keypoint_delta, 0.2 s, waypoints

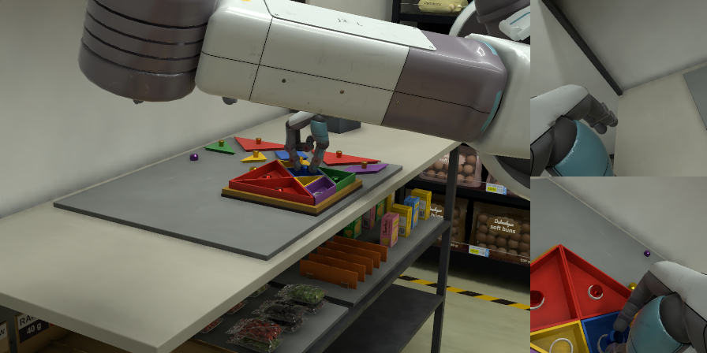R 104 483 1662, 0 100 0, -86 0 51, 6, tips 21 40 153, 24 77 154, 9 55 88. L -124 223 1169, 0 100 0, 99 0 -17, 119, tips 22 14 152, 30 -130 154, 6 -130 154. Camera 549, 1 30 96, 100 -2 0

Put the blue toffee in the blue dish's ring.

R500513500496500502504500498t500502500i500499500m500500500 L500500500
